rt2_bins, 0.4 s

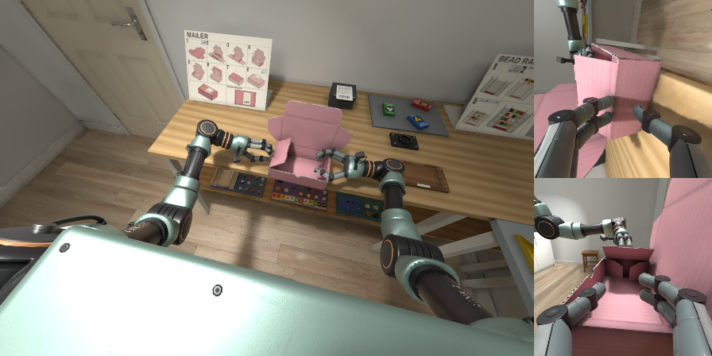R 564 -79 76, -1 100 -7, 99 2 11, 42, tips 0 -31 146, 12 28 147, -12 29 147. L 567 118 63, 14 -89 -43, -7 43 -90, 24, tips 0 21 145, 12 -20 147, -12 -20 146. Base. Head 13 57. Camera 117 18 619, 53 12 -84, 22 -97 0

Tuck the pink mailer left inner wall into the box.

0 128 128 128 128 128 128 174 128 128 128 128 128 128 128 129 127 132 141 132 128 128 122 195 128 128 128 128 128 128 128 128 128 128 128 128 128 128
